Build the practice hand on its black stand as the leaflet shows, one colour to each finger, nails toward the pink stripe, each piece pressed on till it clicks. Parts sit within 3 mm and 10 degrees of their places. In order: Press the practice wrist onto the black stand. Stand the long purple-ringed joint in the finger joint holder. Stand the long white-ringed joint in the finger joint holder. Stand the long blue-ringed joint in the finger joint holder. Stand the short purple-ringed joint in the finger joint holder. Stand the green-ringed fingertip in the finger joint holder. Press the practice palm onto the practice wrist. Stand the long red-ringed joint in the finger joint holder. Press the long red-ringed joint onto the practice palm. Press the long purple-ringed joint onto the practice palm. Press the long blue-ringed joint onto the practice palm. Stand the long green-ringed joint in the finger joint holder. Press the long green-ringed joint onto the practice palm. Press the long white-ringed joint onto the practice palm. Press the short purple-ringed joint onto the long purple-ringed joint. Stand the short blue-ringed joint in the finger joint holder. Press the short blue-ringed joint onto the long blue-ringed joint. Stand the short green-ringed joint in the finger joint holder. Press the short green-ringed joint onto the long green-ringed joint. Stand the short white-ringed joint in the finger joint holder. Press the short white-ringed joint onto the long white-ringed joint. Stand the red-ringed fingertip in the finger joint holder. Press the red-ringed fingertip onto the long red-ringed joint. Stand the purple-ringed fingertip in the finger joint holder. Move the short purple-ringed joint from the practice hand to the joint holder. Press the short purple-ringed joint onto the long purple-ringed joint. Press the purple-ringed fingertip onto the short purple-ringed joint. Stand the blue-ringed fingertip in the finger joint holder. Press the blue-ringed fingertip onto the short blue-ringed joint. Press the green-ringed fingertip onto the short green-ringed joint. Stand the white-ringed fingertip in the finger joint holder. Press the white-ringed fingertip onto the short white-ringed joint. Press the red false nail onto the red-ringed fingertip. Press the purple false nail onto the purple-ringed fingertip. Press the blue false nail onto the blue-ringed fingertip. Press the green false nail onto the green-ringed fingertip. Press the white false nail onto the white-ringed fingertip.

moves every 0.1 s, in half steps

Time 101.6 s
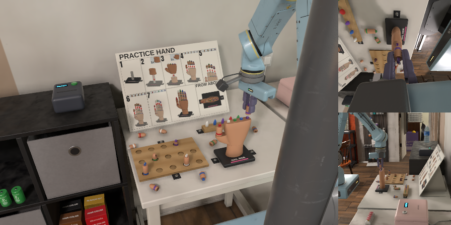C529 R557605435500600500551500414013e563500374

R500506500498502497500
R499508503
R501508502
R500510500
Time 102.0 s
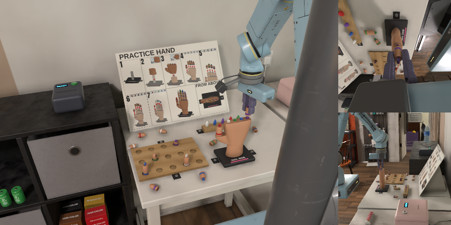C529 R557607436502600499551499414013e562501376

R500510500
R500512500
R500516500
R501518502
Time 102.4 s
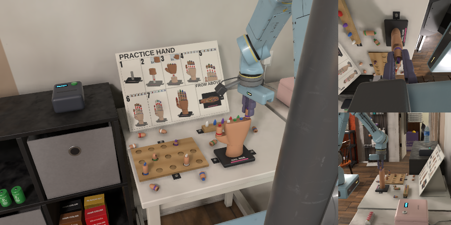C529 R557609436501600499551499414013e561501377

R501520502
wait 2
R500510500
R500506500
R500502500
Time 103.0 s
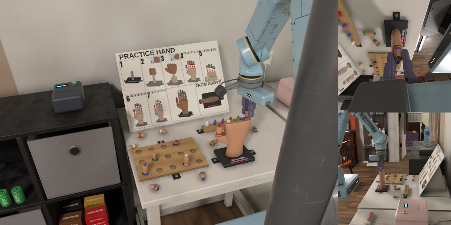C529 R557610436502600499551498414013e561501378

R500498500
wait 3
R501500502499500498510
hold
R500502500
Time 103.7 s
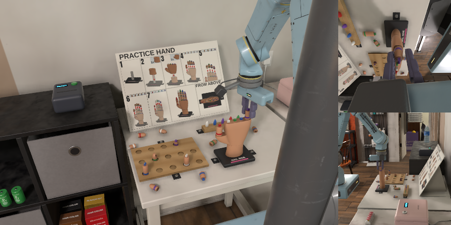C529 R557610436502600499551498414023e561501378

hold
hold
R498500501
R498498504
R498490504
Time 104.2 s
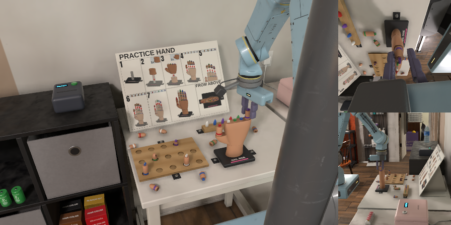C529 R557610436502600499551498414023e561502378

R498474501
R494448499
R485432495501496502500
R461442487501486502500
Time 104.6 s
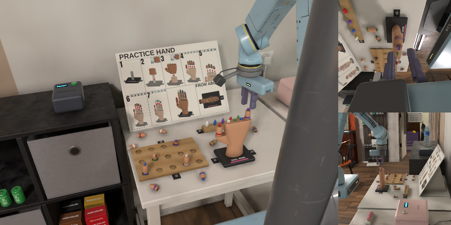C529 R555600436502600499552498414023e562499371

R435464480500478500500
R412484474500470500500
R399496470500464500500
R393500464498464501500
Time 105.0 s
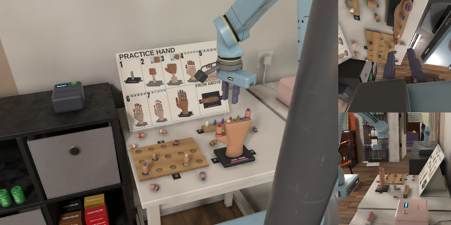C529 R537594430502600500569499427023e560498366

R392502466498464501503
R394504466501462502500
R393510467501462502500
R393530467498464501500
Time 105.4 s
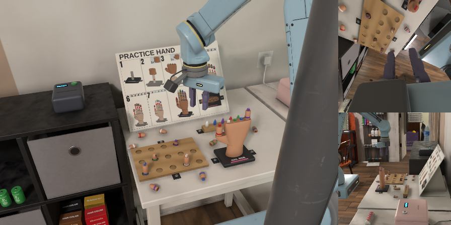C529 R514595423501600500586499449026e554499368

R392554466498464501500e449522543
R393578467501464502500
R393596467501464502500
R401604469501466502500
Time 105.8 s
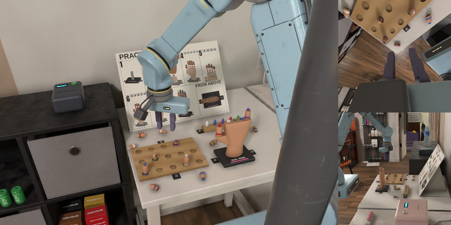C529 R490611415501600500597499475026e539506378

R416602474499470503500
R443592482499480503500
R467578490500488500500
R489550498
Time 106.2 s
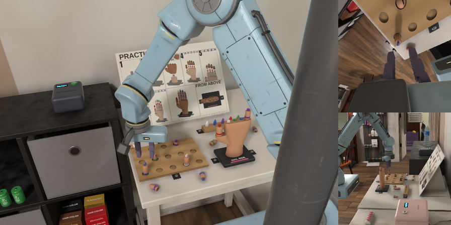C529 R477631411500600500600500491026e523517387

R497526502
R501508502
R500502500
hold
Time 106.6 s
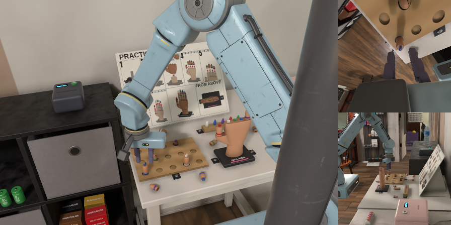C529 R477634411500600500600500492026e521519388

hold
R504506502501502502500
R507512503501504502500
R507526503500504500500
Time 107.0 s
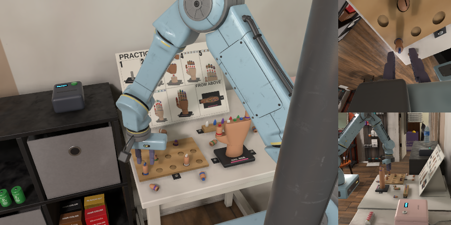C529 R477636411500600500599500490026e521519388

R503534501
R502530499500502500500
R502518499500502500483
R500508500
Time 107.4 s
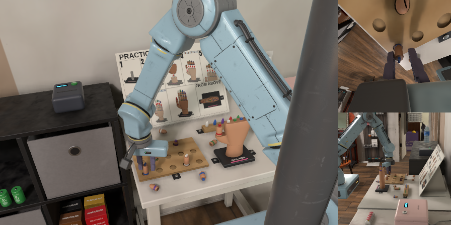C529 R478642411500600500599500488022e518522390

hold
hold
hold
hold
hold
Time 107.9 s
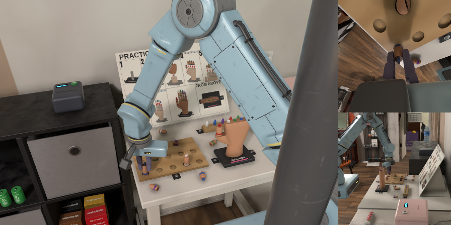C529 R478642411500600500599500488014e518523390

R500494500500500500490
R503484501
R509462503500502500500
R520440506500506500500
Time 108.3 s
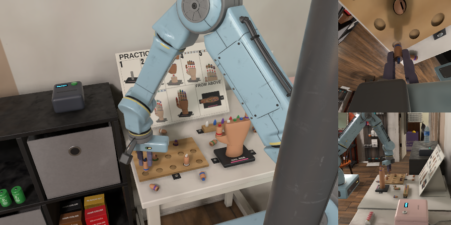C529 R478638412500600500599500488014e520520389

R544418512500516500500
R568406520500524500500
R588402526500530500500
R598404529500536500500
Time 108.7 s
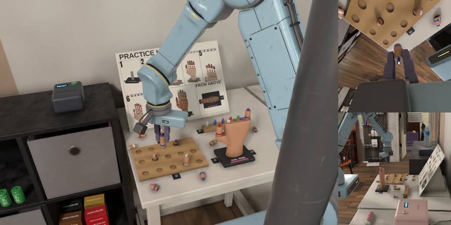C529 R495616417500600501595501468014e537508381

R604416532498538501500
R604434532497536499500
R604458532499536498500
R603480531500538500500
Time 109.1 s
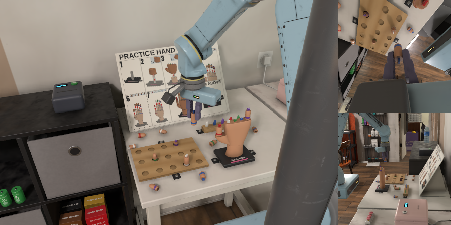C529 R517603423499600500582501443014e552501371

R603494533500538500500
R603498533499536498500
R602500532499536498500
R599502531500536500500
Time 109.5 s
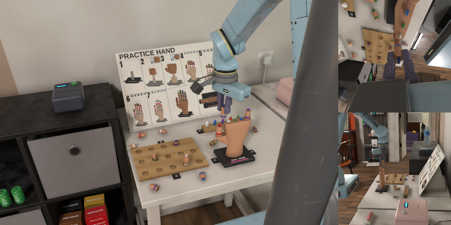C529 R540603431499600500563500422014e559499371

R583502525502528499500
R562502519502522499500
R535502510500514500500
R515504505
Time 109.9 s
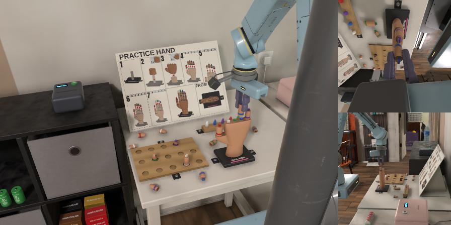C529 R551603434499600500552501415014e562499372

hold
hold
R500500500
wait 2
R500504500501502497500
R503508501499504496500
